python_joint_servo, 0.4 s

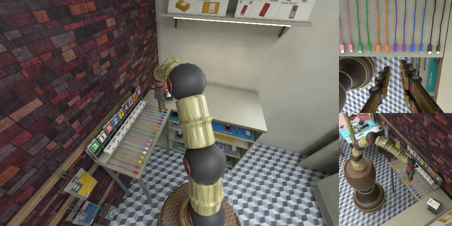R joints 17 24 14 82 0 59 122, 650 -194 183, 1 -1 -100, 66 -75 1, 22. Torso joints 194. Base. Camera 46 144 847, 58 -39 -72, -56 -83 0
arm.servo_j([0.303, 0.424, 0.248, 1.431, -0.007, 1.027, 2.127])
arm.gripper.move(0.022)
torso.move(0.194)
base.move(0.000, 0.000, 0.000)

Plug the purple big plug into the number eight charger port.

arm.servo_j([0.301, 0.423, 0.248, 1.431, -0.007, 1.028, 2.128])
torso.move(0.160)
